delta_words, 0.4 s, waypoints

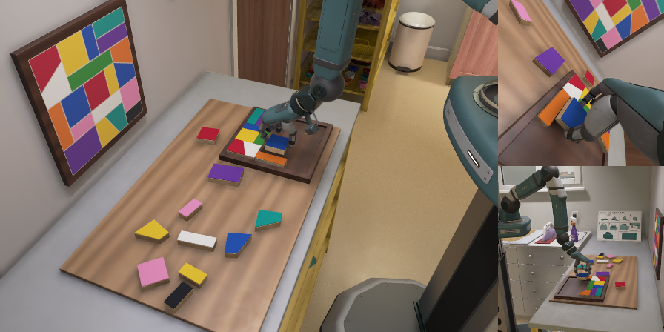R 77 674 862, 6 98 17, -93 0 37, 34, tips 15 12 125, 15 78 125, 7 45 64. Base. Camera 746, 0 66 75, 100 0 0

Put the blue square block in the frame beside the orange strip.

R right 9 down 5 away 2 cw 1 close 15t500507500i501494499m500500500 B500500500
